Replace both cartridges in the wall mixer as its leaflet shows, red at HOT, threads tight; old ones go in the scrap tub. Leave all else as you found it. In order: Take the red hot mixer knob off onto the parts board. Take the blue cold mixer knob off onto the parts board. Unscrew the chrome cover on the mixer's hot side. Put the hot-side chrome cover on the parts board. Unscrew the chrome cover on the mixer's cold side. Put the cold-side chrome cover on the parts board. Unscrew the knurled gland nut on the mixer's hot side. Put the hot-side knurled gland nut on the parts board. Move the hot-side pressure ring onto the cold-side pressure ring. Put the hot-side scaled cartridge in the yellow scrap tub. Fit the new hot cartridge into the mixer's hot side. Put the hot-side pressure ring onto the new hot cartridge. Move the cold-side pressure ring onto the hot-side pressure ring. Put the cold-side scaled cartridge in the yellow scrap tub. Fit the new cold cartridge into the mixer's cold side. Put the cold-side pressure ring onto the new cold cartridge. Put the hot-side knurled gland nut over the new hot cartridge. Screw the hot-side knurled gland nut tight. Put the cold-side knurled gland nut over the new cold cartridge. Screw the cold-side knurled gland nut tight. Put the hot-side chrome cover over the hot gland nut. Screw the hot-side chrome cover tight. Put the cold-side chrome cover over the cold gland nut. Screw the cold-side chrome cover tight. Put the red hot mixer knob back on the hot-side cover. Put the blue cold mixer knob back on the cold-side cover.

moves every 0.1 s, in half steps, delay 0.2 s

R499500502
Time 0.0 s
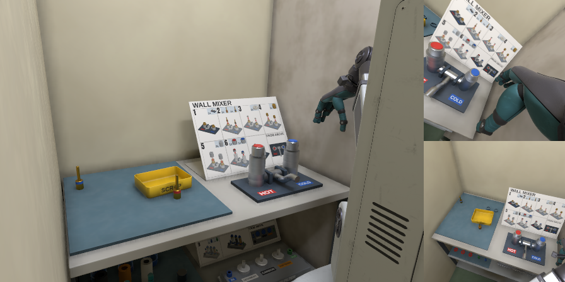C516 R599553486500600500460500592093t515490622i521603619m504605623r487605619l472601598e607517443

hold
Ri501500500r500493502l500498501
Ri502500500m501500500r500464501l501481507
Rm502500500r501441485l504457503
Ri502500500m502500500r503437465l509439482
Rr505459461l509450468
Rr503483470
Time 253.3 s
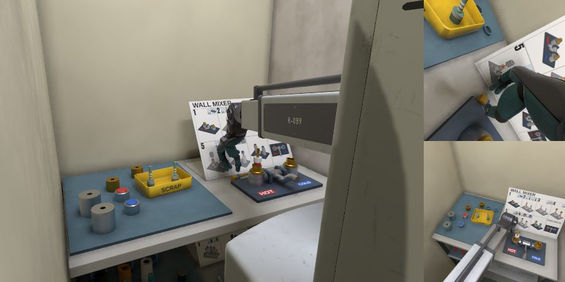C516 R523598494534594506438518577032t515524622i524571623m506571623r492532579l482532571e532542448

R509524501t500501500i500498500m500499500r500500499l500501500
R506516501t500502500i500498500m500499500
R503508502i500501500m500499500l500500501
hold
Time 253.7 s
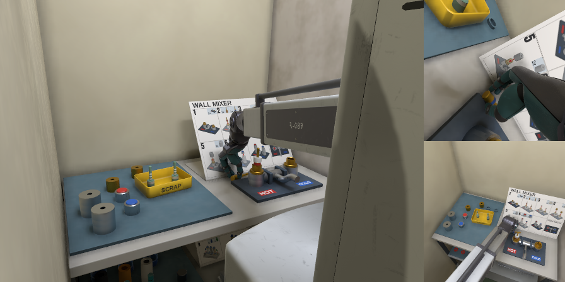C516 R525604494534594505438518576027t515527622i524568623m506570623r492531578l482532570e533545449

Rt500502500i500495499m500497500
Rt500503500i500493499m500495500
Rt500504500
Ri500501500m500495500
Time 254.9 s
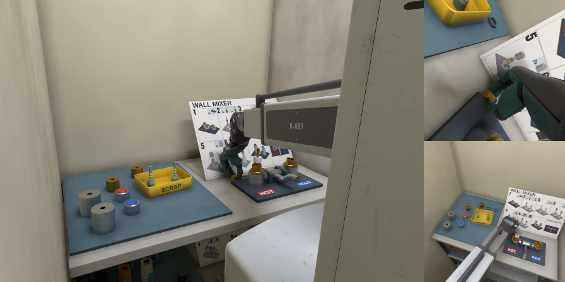C516 R525604494534594505438518576022t515529623i524567623m506565623r492532578l482532571e533546449

Rt500509499
hold
hold
Rt500511498
hold
hold
Rt500512498
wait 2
Rt500513497
hold
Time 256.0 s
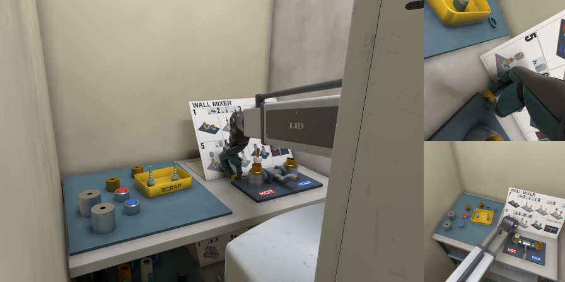C516 R525604494535594505438519576021t515530625i524568623m506565623r492532578l482532571e533545449

Rt500514497
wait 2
Rt501513495i499498499m500497499r500499499l501500500
Rt501518493i499495499m500495498r500499496l501500497
Rt502523491i499493499m500493498l502499496
Rm500494498r500499496
Rr500499496l502500496
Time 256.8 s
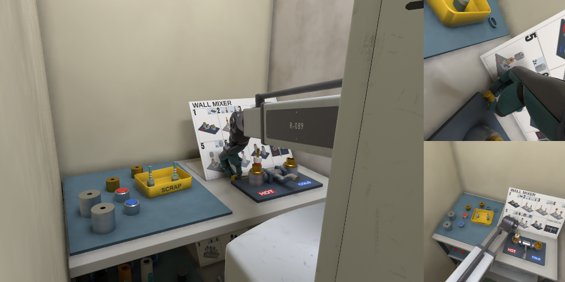C516 R525604494535594505438519576019t515531624i523567623m506562622r492531576l482532569e533545449

Rr500499496l502499496
Rr500499496
Rr500499496l501499496
hold
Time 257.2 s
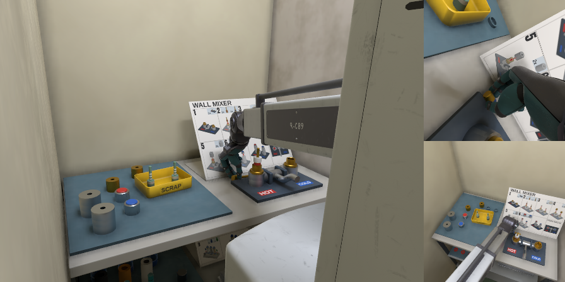C516 R525604494535594505438519576017t515532624i523566623m507561622r492530573l483531564e533545449

Ri499494498r500499496l500500497
R501508506r500499496l500500498
R501506506
R500500504m499497499r500500496l500501498
R498490503
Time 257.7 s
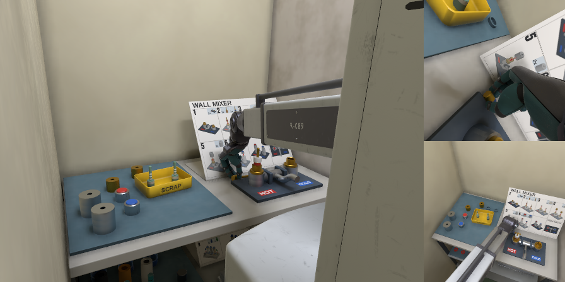C516 R525604494535594505438519576017t515532624i523566622m507561622r492529568l483530559e533545449

R493476500t502518493i499493499m499495498
R487460499t502509497m500496498r499500497
R481462488500492500500t500499500i500501500m500502500r499501499l501500502
R476474471500478500500t500498501i501502501m500502501r499501501l501500503
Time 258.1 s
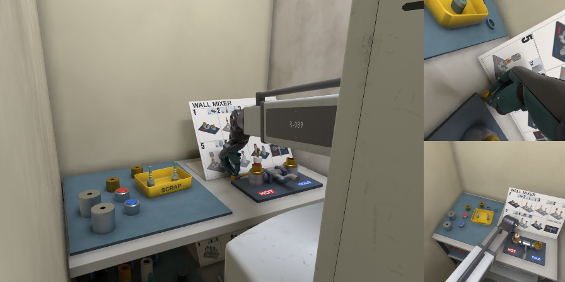C516 R525601494534594505438518576000t516548619i523563622m506559621r492529565l483531557e533543449

R474486458500468500500t499491503i501506501m501504502r499503513l499502514
R485494472500476500500t499496503i501501501m501499502
Ri500499500
Ri500497500m500496500
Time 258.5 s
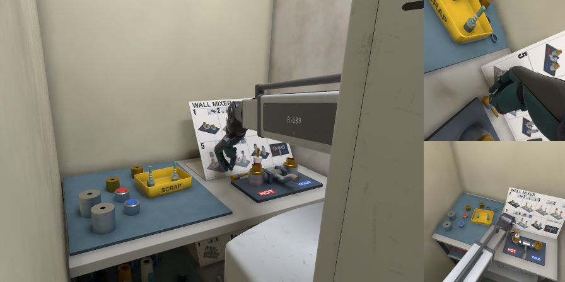C516 R520595489533594510428518568001t516546619i523564622m506560622r492530568l483531560e531538444

R501500503500500500500i500497500m500495500
Rt500497501i500496500m500499500
R504500505501504503500t500490500i500499500m500505500
R510502511503510507500t500486500i500504500m500510500
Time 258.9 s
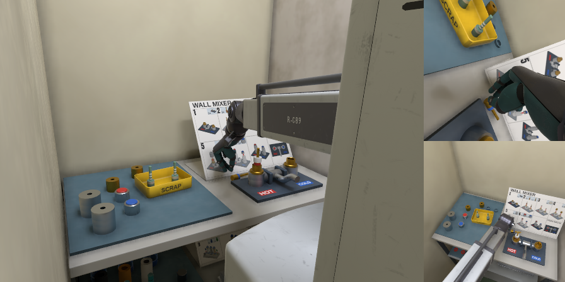C516 R519595488533594512426518564001t515543622i523562623m507557623r491532578l481533570e532538443

R518502520506516509500t500486500i500508501m500511500
R524502529509522512500t500491500i500507500
R525504532510524514500
R523508528510522514500
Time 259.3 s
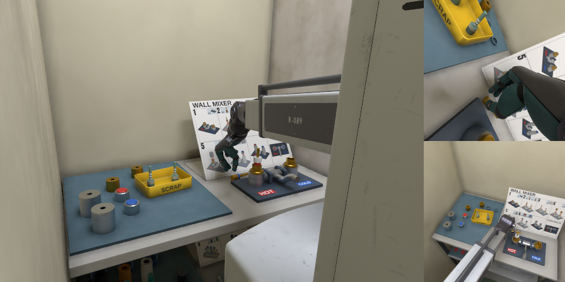C516 R521595490530595512429514569018t515531622i523564623m507565623r491532578l481533570e533539443

R514516518506514509500
R506526509
R501532503
R499532502
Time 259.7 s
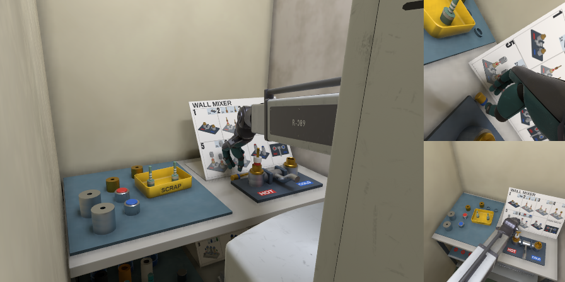C516 R525597495523596514440503580026t515527622i523568623m507568623r491532578l481533570e538543444

R497526505
R496520507
R495514509
R494514510
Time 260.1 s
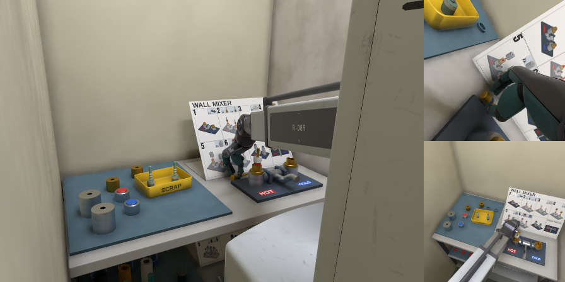C516 R525603496524596514440503580027t515527622i523568623m507568623r491532578l481533570e537548445

R494516510t501502500
R496518510502500501500t502503500i500501500m500499500
Rt502507500i500498500m500496500
Rt502507500i500497500m500495500
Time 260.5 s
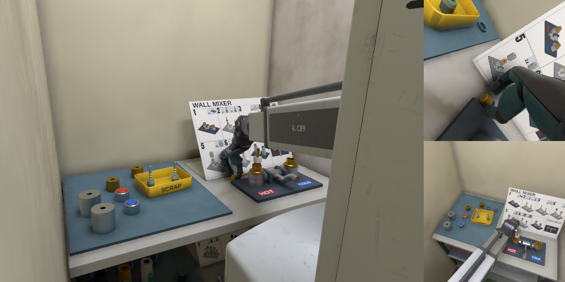C516 R524603497524596514440504580032t513521622i523568623m507568623r491532578l481533570e536548447

Rm500495500
Ri500497500m500495500
Rt503507500i500497500m500495500
Rt503502500i500497500m500495500
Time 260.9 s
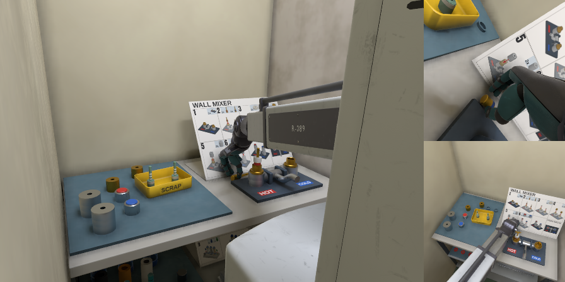C516 R523604497525596513440504580029t512521622i523566623m507563623r491532578l481533570e535548447

Ri500497500m500495500
Ri500497500m500495500
Rt503502500i500497499m500495500
Ri500496499m500495500
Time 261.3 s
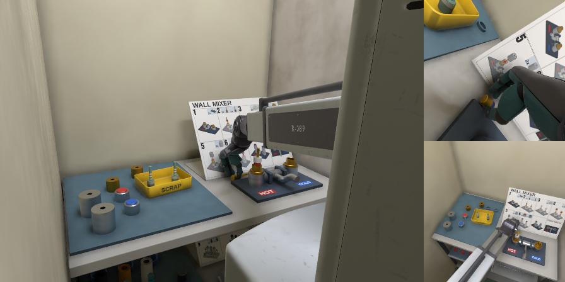C516 R523604497525596513440504580025t512520622i523563623m507558623r491532578l481533570e535548447

hold
R502516504t503502501i500500501
hold
Ri500501500
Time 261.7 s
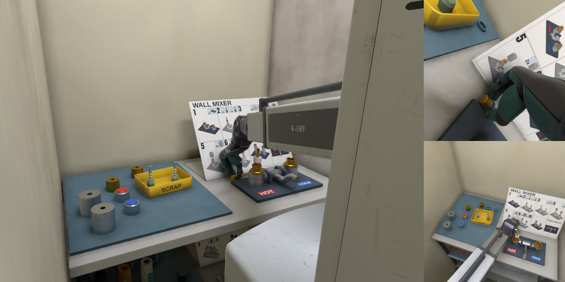C516 R523604497525596514440504580021t513519621i524558622m507552623r491532578l481533570e535548447

Ri500498500
hold
Ri500499500
Ri500499500
Ri500496499
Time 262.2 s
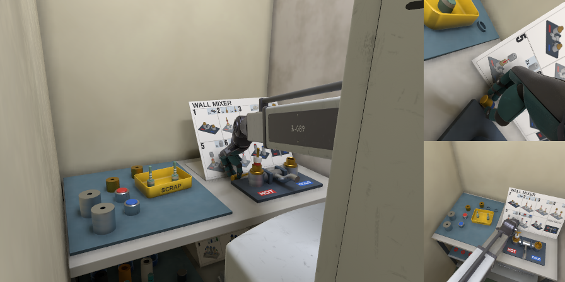C516 R523604497525596514440504580020t512519621i524558622m507552623r491532578l481533570e535548447

hold
Ri500496499
Rt503505500i500499500m500498499
Rt503511499i499498499m499496498r500499498l501499499
Rt503514498i499497499m499494497r500499496l502499496
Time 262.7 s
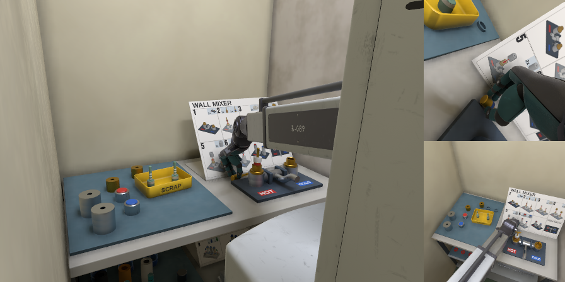C516 R523604497525596514440504580018t512519621i524554621m507552623r491532578l481533570e535548447

Rt503511499i500498499m499496498
Rm500497499r500499496l502499496
Rr500499496l501500497
Rr500499496
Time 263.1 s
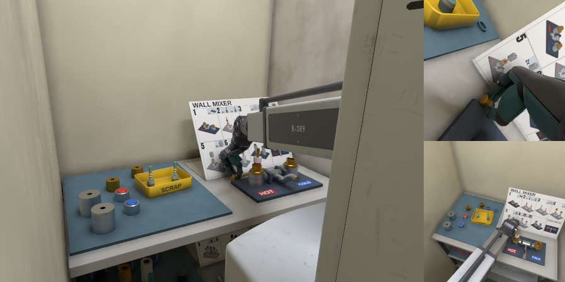C516 R524604497525596514440504580015t512520621i523552620m506549622r491531575l482531567e535548447

Rr500499496
Rr500499496l501500499
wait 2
R503508502t502507499m500498499r500500499l500500501
R507502500501500503500t500502500m500499500r500500501l500500501
R508498498493500500500t500499500m500501500
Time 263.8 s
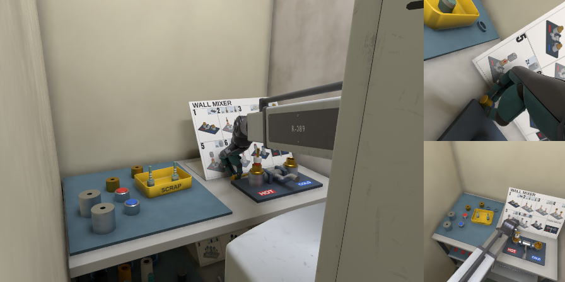C516 R523604497525596514440504580015t512520621i523552620m506549622r491529570l483531562e535548447

R509494494485500498500t499498500i500501500
R506496494483500497500t499498500m500501500
R504500498483502497500t500497500i500501500m500501500
R502504501478502494500t500495500i500502500m500504500
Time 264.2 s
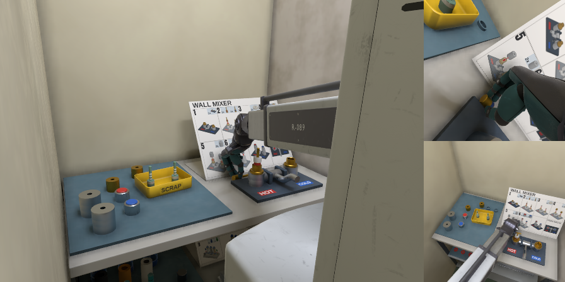C516 R525603496525596507441510580017t513520621i524554620m507550622r492529572l482531563e536545449

R503506499474502493500t500497500i500502500m500503499
R501508498480500495500t500499500i500501499m500503499
R501508498490500496500t500502500
hold
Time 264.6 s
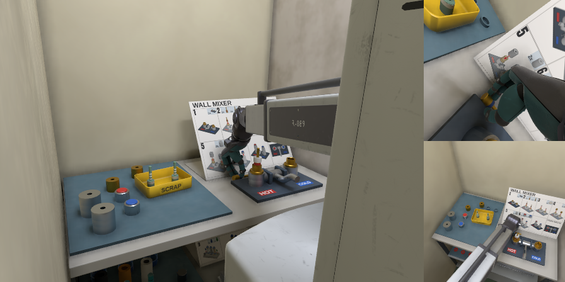C516 R525603496529595492442524578025t513516621i524558621m507555622r492529572l482531563e534543457

Rt500503500
Rt502500501i500512503m499503501r500502506l500502508
Rt502503501m500502501
Rt502506501
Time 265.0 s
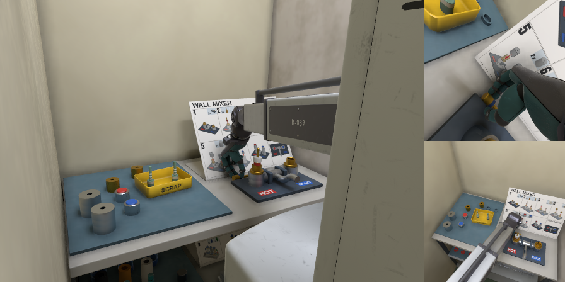C516 R525603495530595490443526578024t513519621i524559620m507556622r492529572l482531563e534543457

Rt501509500m500501500
Rt501509500l500500501
Rt500508500
Rt500506500
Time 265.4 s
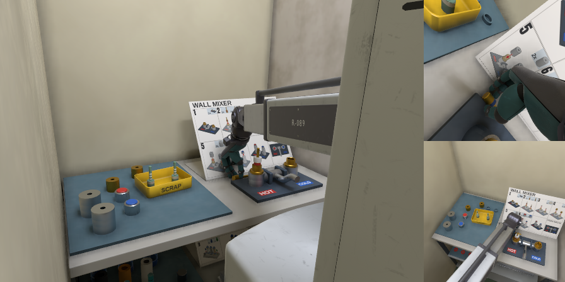C516 R526604495530595490443526577026t515523622i524570623m507558623r492532578l482532570e534544457

Rt500503500
Rt501504498i499495499m500498499l501500500
Rt501507497i499494499m500496498r500499496l501500497
Rl501499496
Ri500497500m500496499r500499496l501499496
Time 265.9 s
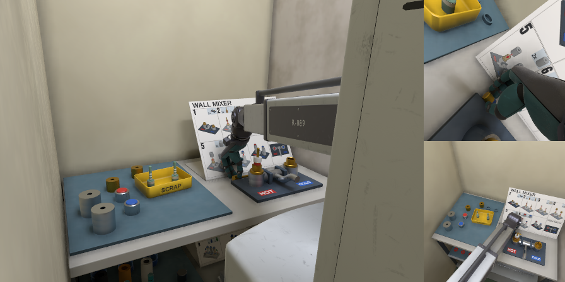C516 R526604495530595490443527577020t515530622i524570623m506559623r492532578l482532570e534544457

Rr500499496l501499496
Rr500499496
Rr500499496l501500497
R496502500t500506499i500498499m499495498r500499496
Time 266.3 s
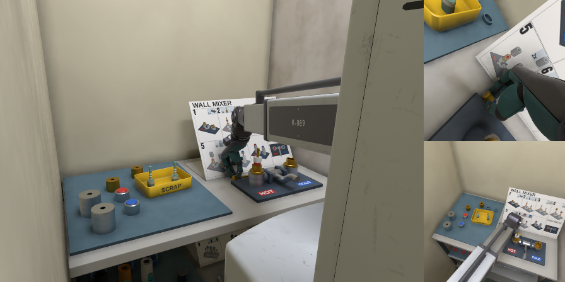C516 R526604495530595490443526577015t516531621i523565623m506559623r492530573l483531565e534544457

R492502497
R487502494
R481502493
R479502492
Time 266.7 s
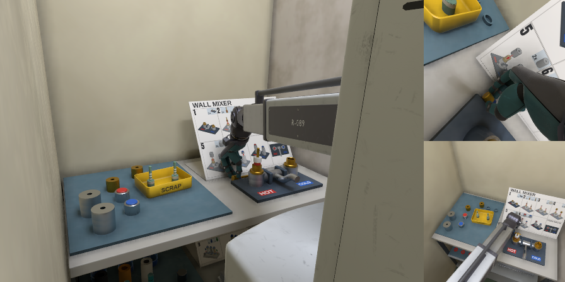C516 R525604495530595490443526577015t515531622i524564622m506558622r492529570l483531562e533544457

R481502493
R479502492
R480502490
R480502490
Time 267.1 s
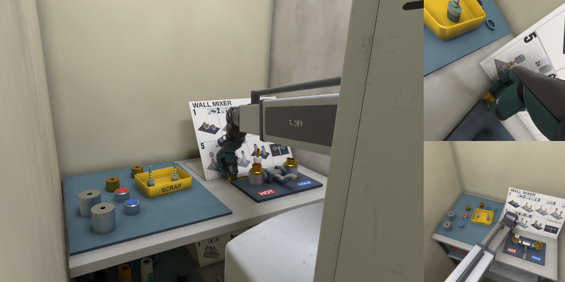C516 R520604493530595490443527577015t515531622i524564622m506558622r492529570l483531562e529544455

R482502491
R480502490
R481502488
R486502492
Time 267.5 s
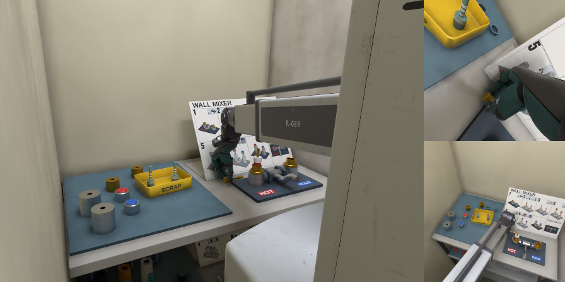C516 R516604491530595490443527577015t515531622i524564622m506558622r492529570l483531562e526544453

R491502495
R495502497
hold
hold
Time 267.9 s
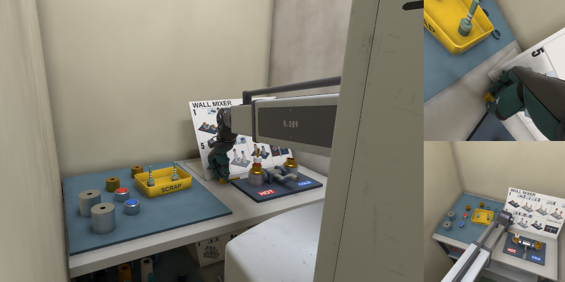C516 R513604489530595490443526577015t515531622i524564622m506558622r492529570l483531562e524544451

hold
Rt501504499m500498499
R501500503t500501500i500501500m500501500r500500499
Rt500499500r500501500
Rt500499500i500501500m500501500r499500500
Rt500499500i500501500m500501500r500499500
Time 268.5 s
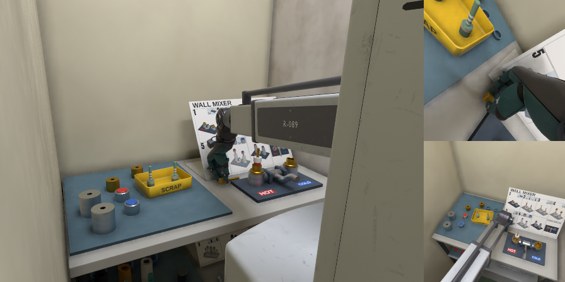C516 R513604489530595490443527577016t515530622i524564622m506558622r492529570l483531562e524543451

Rt500498500i500502500m500502500r500499500
Rt500495500i500505500m500505500
Rt500493500i500508501m500510500r500501503l500500503
Rt500495500m500510500l499501506
Rt500498500r500501503
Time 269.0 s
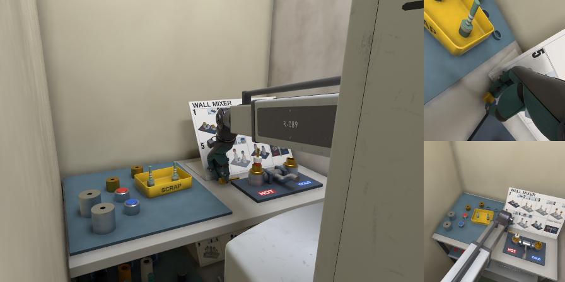C516 R513604489530595490443527577024t515526622i524568622m506562622r492529571l483531562e524544451

Ri500501500m501505500r499501503l500501505
Ri500499500m501504501r499501503
Ri500498500l500501502
Rr500501502l500501502
R500502500501502503500
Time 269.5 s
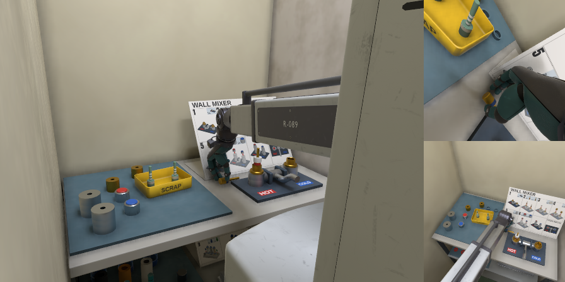C516 R513604489530595490443526577034t515523622i524573623m506572623r491531577l482532569e524544451

R502502501503506507500
R504502500505508510500
R508504498509512515500m500499500
R509506496513516517500
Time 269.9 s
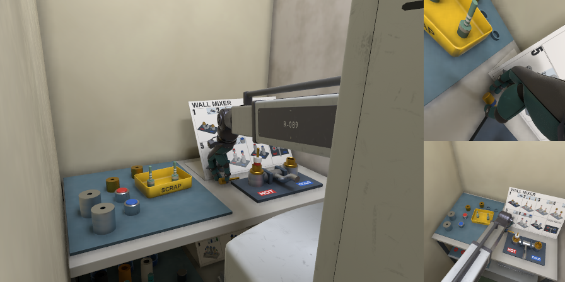C516 R513604489527596491444523579034t515523622i524571623m507573623r491531578l482532570e525544450

R508506498512516519500
R506504499511514516500
R506504499509512512500
R506502499506508509500
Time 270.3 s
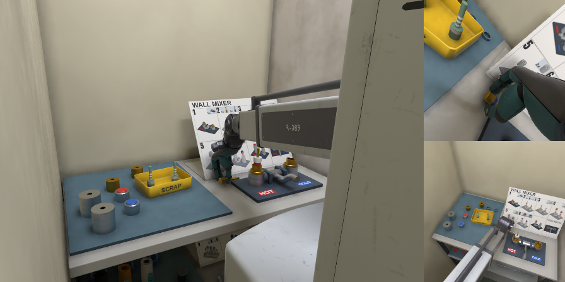C516 R514605488513599497451509587034t515523622i524571623m507572623r491531578l482532570e531547444

hold
hold
hold
Rt500504500i500496500m500495500
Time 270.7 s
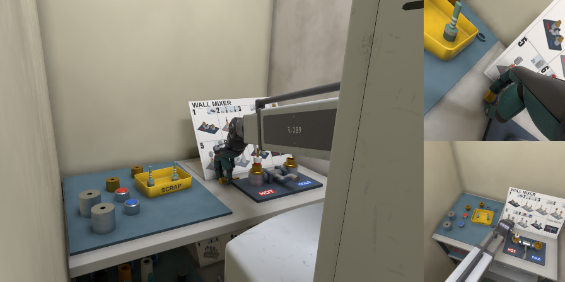C516 R515605488509600500454504589034t515523622i524571623m507572623r491531578l482532570e532548442

Rt500505500i500495500m500494500
Rt500505500i500495500m500494500
Rt500505500i500495500m500494500
Rt500504500i500495500m500494500
Rt500504500i500494499m500494499
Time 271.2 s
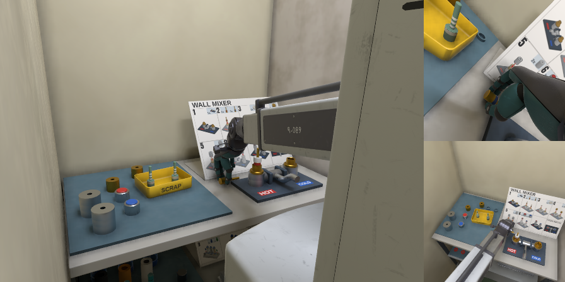C516 R515605488509600500454504589023t515528622i524566623m507566623r491531578l482532570e532548442

Rt500502499i500498500m500498499
Rt501508497i499497499m499496498r500499498l501500499
Rt502514495i499496499m499494497r500499496l501499496
Rt502515495i499494499m499493497l502499496
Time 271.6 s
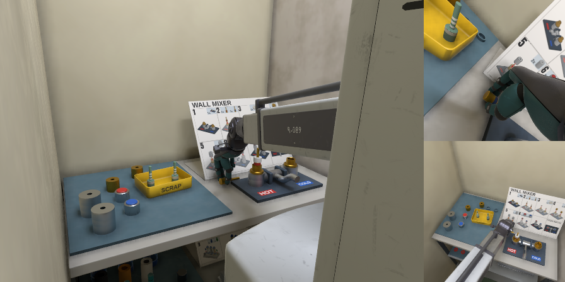C516 R515605488509600500454504589020t515528622i524564623m507563623r491531578l482532570e532548442

Ri499493499r500499496l502499496
Rt501513496m500493497r500499496l502500496
Ri499492498r500499496l501499496
Rr500499496l501499496
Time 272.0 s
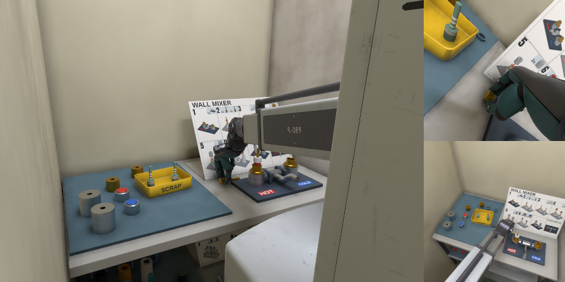C516 R515605488509600500454504589018t515530621i523563623m506563623r492530575l483531566e532548442

Rr500499496l501499496
hold
Ri499493499r500499496l500500497
hold
Rr500499496
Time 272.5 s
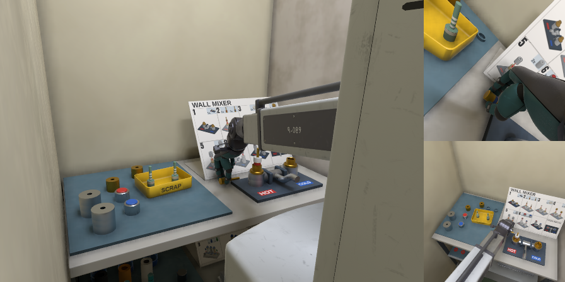C516 R515605488509600500454504589018t515530622i524563623m506563623r492529570l484530560e532548442

hold
R499498502r500500497l500501499
R498488499500498500500
R497478498500496500500
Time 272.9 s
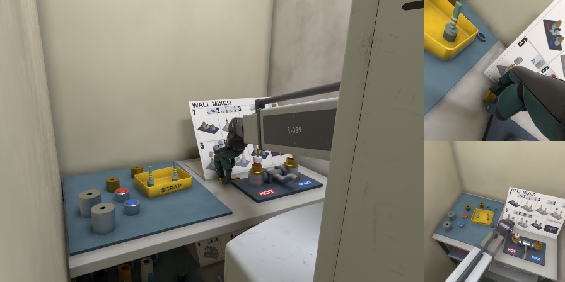C516 R515605488509600500454504589018t515530622i524563623m506563623r492528567l483530558e532548442

R495470492499492502500r500501498
R494466487499484502500
R493468481500476500500
R489478477500470500500
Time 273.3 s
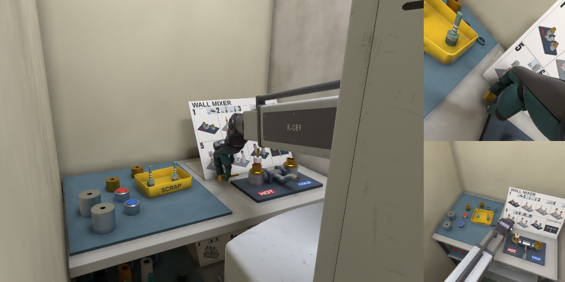C516 R514600487508600500450504587018t515530622i524563623m506563623r492528565l483531556e533543441

R487488475500464500500
R488492474500462500500
R488490474500464500500
R486490473499464502500
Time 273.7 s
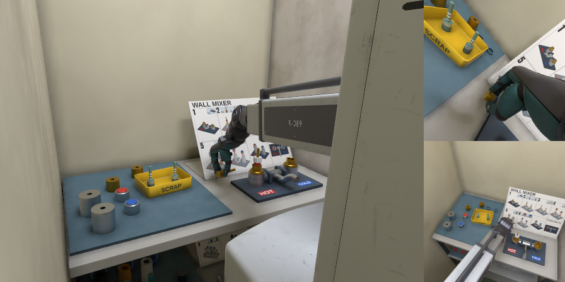C516 R511596482509600503432504573018t515530622i524563623m506563623r492529565l483531556e535540439

R486490473497462501500
R488490474498464499500
R490492475500464500500
R490494475499464502500
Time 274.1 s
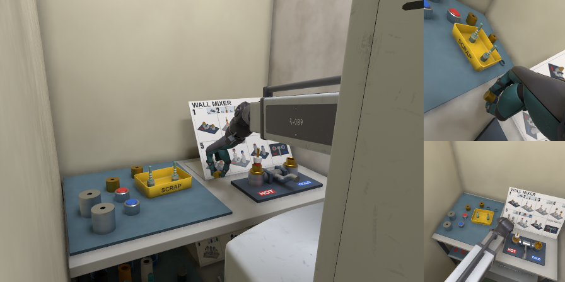C516 R509594476508600505416504555018t515530622i524563623m506563623r492529565l483531556e536539438

R489496477499462502500
R489500479497462501500
R492502483498464499500
R492502483500464500500
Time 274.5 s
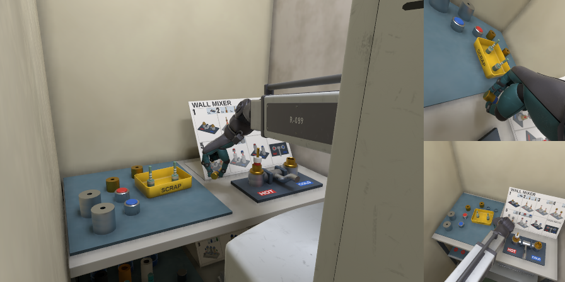C516 R506593470506600507404504527018t515530622i523563623m506563623r492529565l483531556e536537439

R492502483500464500500
R492504483497464501500
R490504482497464501500
R491502480500462500500
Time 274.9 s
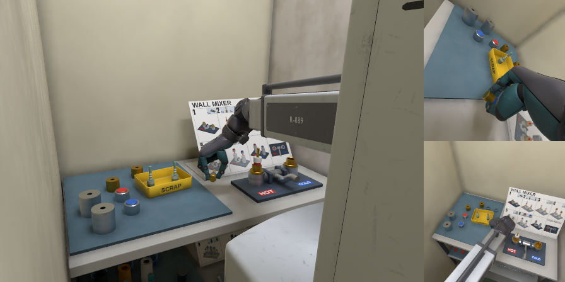C516 R504593466504600509400504501018t515530622i523563623m506563623r492529565l483531556e535538442

R493502481500462500500
R492502483498464499500
R490502482498464499500t500514496m500494498r500500498
R490502482500464500500
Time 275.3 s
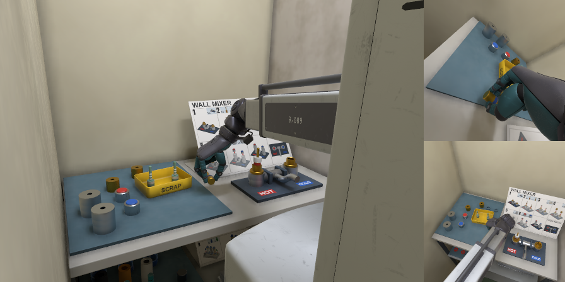C516 R502594462502600509404504474018t515530622i523563623m506563623r492529565l483531556e532538445

R492502483499464502500
R492502483497464501500
R493504481498464499500
R491504480500464500500
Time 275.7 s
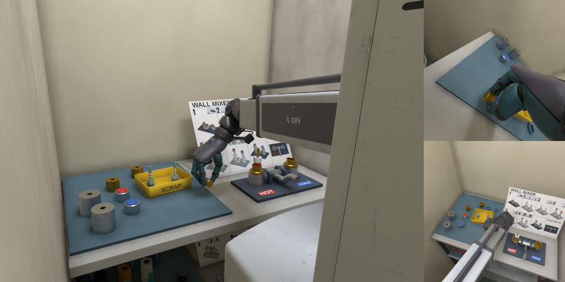C516 R500594458499600509414504449018t514530622i523562623m507563623r492529564l483531556e528539447

R490502482500462500500
R492502483500462500500
R492502486498468499500
R494500487498476499500t502514496i499495499
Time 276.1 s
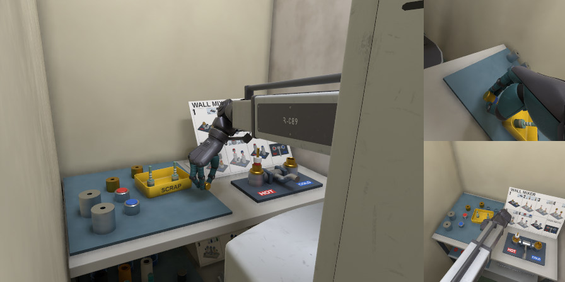C516 R498595454497600509428504431018t514530622i523562623m507563623r492529564l483531556e524539448

R497500493500484500500
hold
hold
hold
